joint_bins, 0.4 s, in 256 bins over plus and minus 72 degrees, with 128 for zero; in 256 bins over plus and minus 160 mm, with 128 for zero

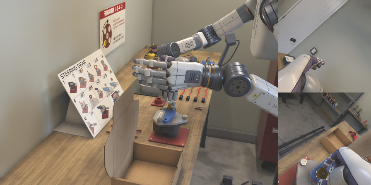R joints 49 20 -76 93 76 -62 -43, 408 64 148, 0 -1 -100, -27 96 -1, 12, tips 15 27 124, 16 64 125, 7 44 71, -10 40 63, -21 39 57. L joints -33 18 49 135 54 -24 75, 400 466 458, 91 -40 3, -40 -91 -9, 96, tips 15 12 123, 21 -106 124, 4 -106 125, -13 -107 122, -28 -104 102. Torso joints 927. Base. Camera 199 1282 725, 25 -88 -39, -96 -29 2

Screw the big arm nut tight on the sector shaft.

102 127 142 152 52 118 223 0 128 128 128 129 127 128 128 128 125 128 128 125 128 129 125 128 128 128 128 128 128 128 255 128 128 128 128 128 128 128 128 128 128 128 128 128 128 128 128 128 128 128
